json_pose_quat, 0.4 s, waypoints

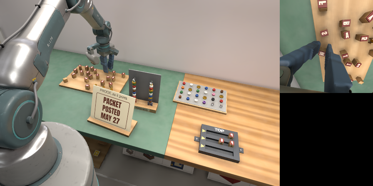R 708 -97 41, 0 0 -100, -79 61 0, 19. Base. Camera -249 -298 686, 76 0 -65, 2 -100 2
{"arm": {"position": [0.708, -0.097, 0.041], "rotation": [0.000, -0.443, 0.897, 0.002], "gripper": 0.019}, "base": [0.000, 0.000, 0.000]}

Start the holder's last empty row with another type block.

{"arm": {"position": [0.697, -0.132, 0.091], "rotation": [-0.001, -0.404, 0.915, 0.004], "gripper": 0.016}}
